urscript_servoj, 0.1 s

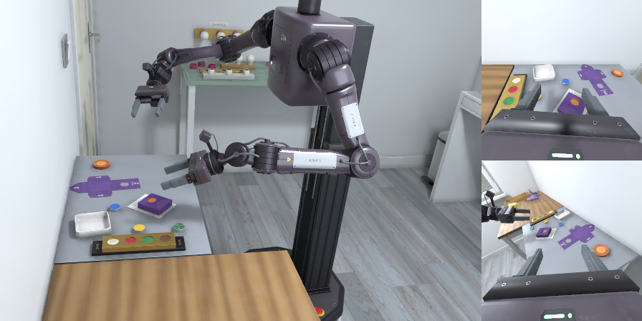R joints 30 57 -39 99 -42 19 -123, 544 -130 174, 35 84 -41, 88 -45 -18, 76. L joints -22 23 8 120 -23 -24 -151, 524 253 128, 89 -22 -40, -24 -97 1, 80. Torso joints 754. Base. Camera 708 1441 778, -28 -85 -44, -96 27 8
servoj([0.5286, 0.9988, -0.6822, 1.7265, -0.7410, 0.3244, -2.1466]) # right
rq_move(79) # right
servoj([-0.3889, 0.3989, 0.1474, 2.0889, -0.3995, -0.4214, -2.6426]) # left
rq_move(70) # left
set_torso([0.754])
set_base([0.000, 0.000, 0.0000])

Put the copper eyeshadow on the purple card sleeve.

servoj([0.6237, 0.9220, -0.7477, 1.6143, -0.7921, 0.2595, -2.2022]) # right
servoj([-0.2380, 0.3502, -0.0276, 2.0303, -0.2770, -0.6103, -2.7029]) # left
set_torso([0.755])
set_base([0.000, 0.000, -0.0001])
